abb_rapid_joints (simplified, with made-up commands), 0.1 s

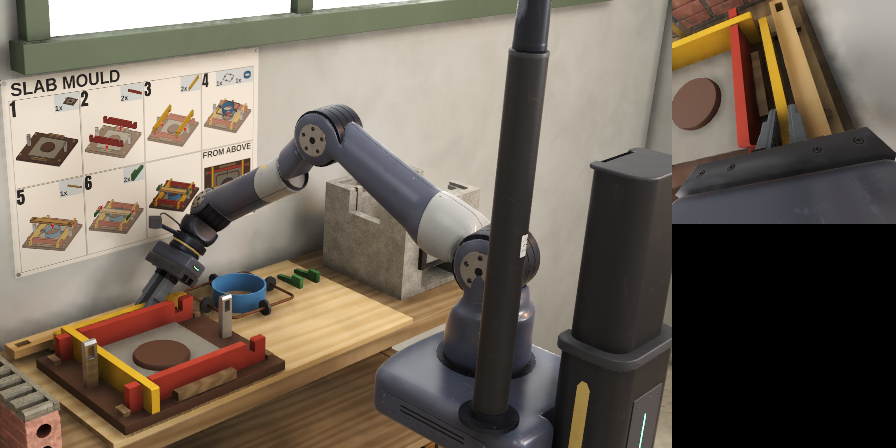R joints -10 72 50 -127 -61 -108, 661 260 56, 1 71 -71, 100 -1 0, 14. Torso joints 460. Base. Camera -774 1233 879, 65 -67 -35, -71 -71 4
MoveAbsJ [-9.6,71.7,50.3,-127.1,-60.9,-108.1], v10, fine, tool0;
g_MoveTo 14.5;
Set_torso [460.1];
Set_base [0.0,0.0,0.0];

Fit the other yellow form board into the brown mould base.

MoveAbsJ [-9.8,66.7,54.5,-126.9,-59.4,-105.6], v200, fine, tool0;
g_MoveTo 0.0;
Set_base [0.0,0.1,0.0];
